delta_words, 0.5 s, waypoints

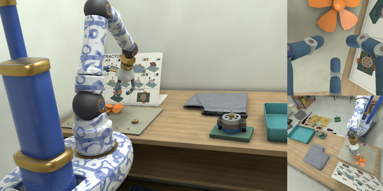R -156 463 1480, -28 89 37, 60 -14 79, 39, tips 0 -28 146, 24 14 146, -24 14 147. Base. Camera 595, -3 32 95, 99 10 0

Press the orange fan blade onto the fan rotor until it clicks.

R left 73 down 42 away 55 tipnear 19 cw 1 tipright 15t500501500i500500500m500500500 B500500500
